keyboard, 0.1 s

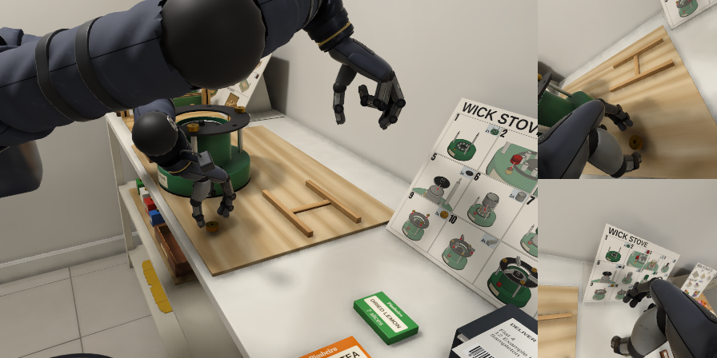R 162 218 695, 0 100 1, 99 0 -13, 56, tips 15 11 124, 24 82 125, 6 82 126, -10 40 66, -21 39 60. L -105 435 730, -1 100 0, -65 -1 -76, 42, tips 15 -19 124, 23 -76 125, 7 -76 125, -10 -40 66, -21 -39 59. Base. Camera 479, 1 43 90, 100 -2 0

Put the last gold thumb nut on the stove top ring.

L> x1
